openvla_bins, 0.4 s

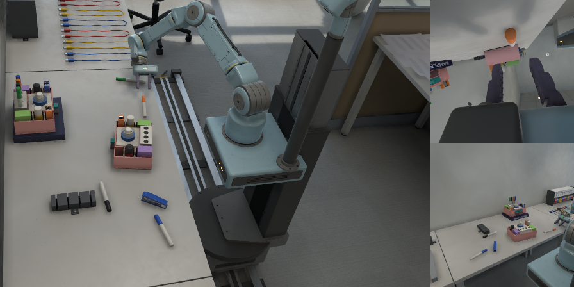R -320 -243 2051, 4 97 -23, 98 0 20, 36. Base. Camera 1313, 16 -72 -67

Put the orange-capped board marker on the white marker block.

129 131 130 125 123 129 128 128 128 128
